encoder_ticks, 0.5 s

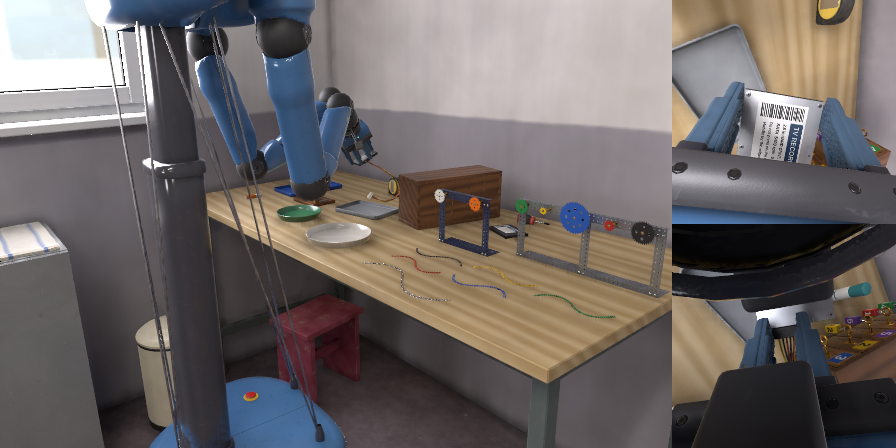R joints -39 13 114 -8 -88 -41, 515 92 998, 57 28 -77, 81 -30 50, 23. L joints -9 10 120 -9 -98 -101, 562 175 994, 54 7 -84, 81 -30 50, 69. Torso joints 691. Base. Camera -526 -1301 1301, 53 80 -29, 83 -56 -3
1608,2195,3346,1954,1045,1578,23,1946,2163,3416,1944,929,897,69,691,0,0,2048

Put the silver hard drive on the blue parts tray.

1608,2194,3346,1953,1049,1578,42,1945,2164,3416,1944,925,897,55,691,0,0,2048
